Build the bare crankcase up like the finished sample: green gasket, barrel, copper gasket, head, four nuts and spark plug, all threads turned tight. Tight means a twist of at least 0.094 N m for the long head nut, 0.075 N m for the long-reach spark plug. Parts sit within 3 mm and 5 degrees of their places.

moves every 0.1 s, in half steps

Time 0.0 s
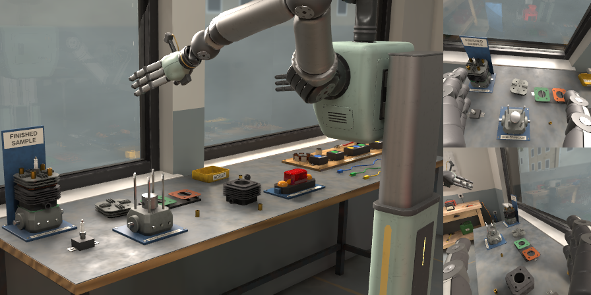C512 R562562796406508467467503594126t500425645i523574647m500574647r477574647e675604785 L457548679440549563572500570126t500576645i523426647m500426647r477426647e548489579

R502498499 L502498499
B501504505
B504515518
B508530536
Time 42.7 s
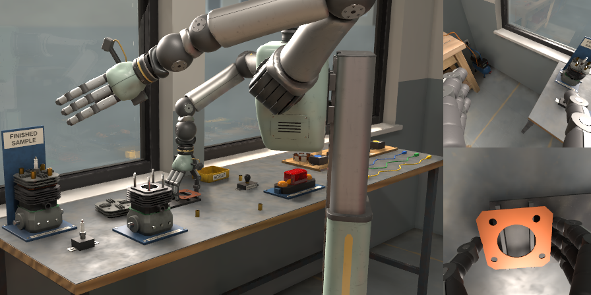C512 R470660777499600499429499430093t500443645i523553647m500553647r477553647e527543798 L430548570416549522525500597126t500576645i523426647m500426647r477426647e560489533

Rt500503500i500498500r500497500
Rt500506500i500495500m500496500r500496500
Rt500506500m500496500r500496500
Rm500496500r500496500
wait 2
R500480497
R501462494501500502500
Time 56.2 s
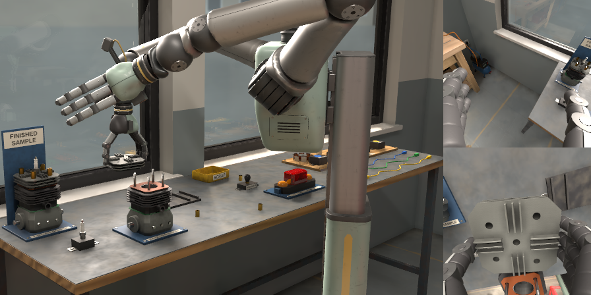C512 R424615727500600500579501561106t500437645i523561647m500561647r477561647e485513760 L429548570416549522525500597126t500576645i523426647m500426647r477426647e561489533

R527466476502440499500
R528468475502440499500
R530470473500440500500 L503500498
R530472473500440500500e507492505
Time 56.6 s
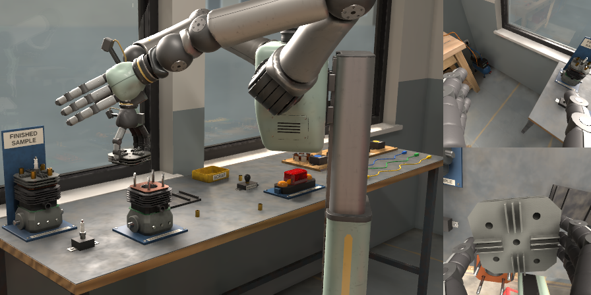C512 R429610722500600500544500590106t500437645i523561647m500561647r477561647e487507760 L429548570416549522525500597126t500576645i523426647m500426647r477426647e561489533

R532474472500440500500e504492502
R533476471500440500500e506482495
R535478470500440500500e507476489
R538480467500438500500e505480491
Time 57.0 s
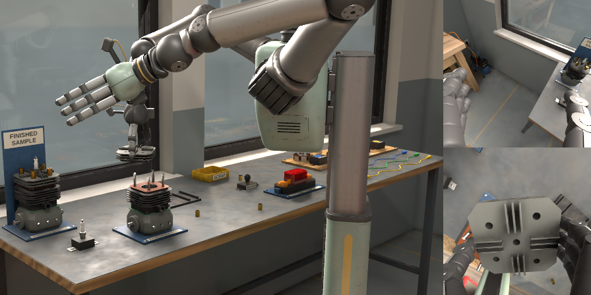C512 R435606716500600500500500600106t500437645i523561647m500561647r477561647e489503760 L429548570416549522525500597126t500576645i523426647m500426647r477426647e561489533

R538482464500440500500e504478489
R541486462500440500500e503480488
R546490461500440500500e503480485
R549494458500440500500
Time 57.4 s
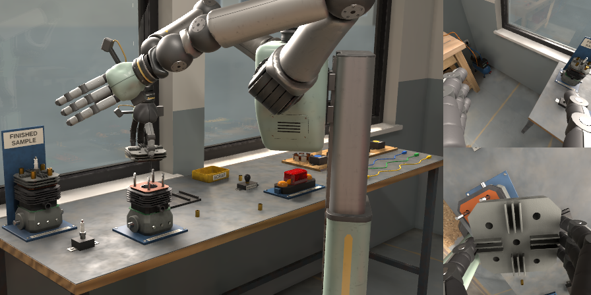C512 R444604708500600500455500589106t500437645i523561647m500561647r477561647e491499758 L429548570416549522525500597126t500576645i523426647m500426647r477426647e560489533

R547498460500448500500
R546504458499456498500
R537512466499476498500
R527514476
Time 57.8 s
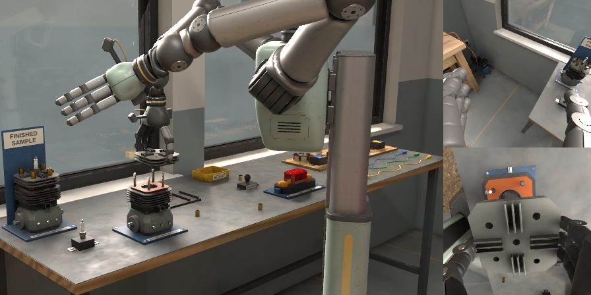C512 R453605700500600499430500571106t500437645i523561647m500561647r477561647e490497756 L430548570416549522525500597126t500576645i523426647m500426647r477426647e560489533

R516508488500500500500
hold
R503494498
hold
hold
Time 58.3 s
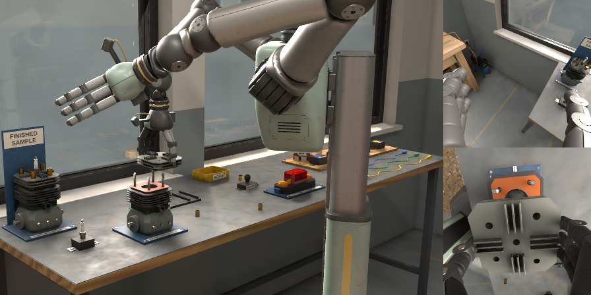C512 R455607699500600499430500571106t500437645i523560647m500561647r477561647e489498755 L429548570416549522525500597126t500576645i523426647m500426647r477426647e560489533

hold
R490500490i500484502
R479504481
R473506473
R473506473
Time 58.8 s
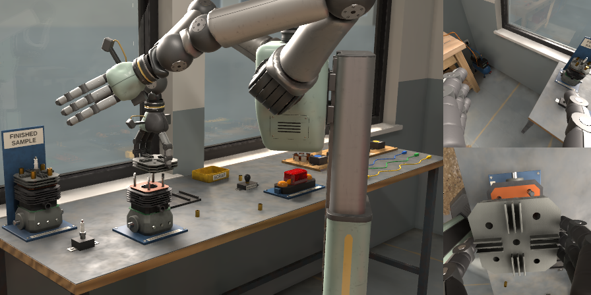C512 R451609695500600499430501571106t500437645i523561647m500561647r477561647e486500751 L429548570416549521525500597126t500576645i523426647m500426647r477426647e560489533

R482504481
R490502488500498500500
hold
hold
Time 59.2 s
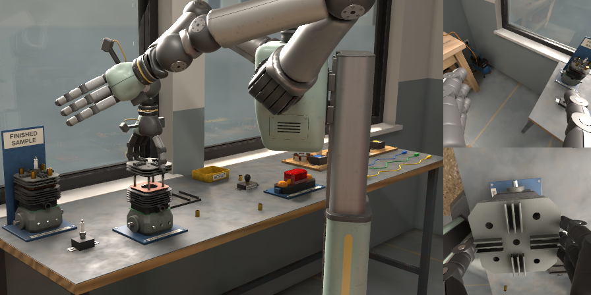C512 R447610692501600500429501571106t500437645i523561647m500561647r477561647e483501747 L429548570416549522525500597126t500576645i523426647m500426647r477426647e560489533

hold
hold
R502498499
R502504499501502502500
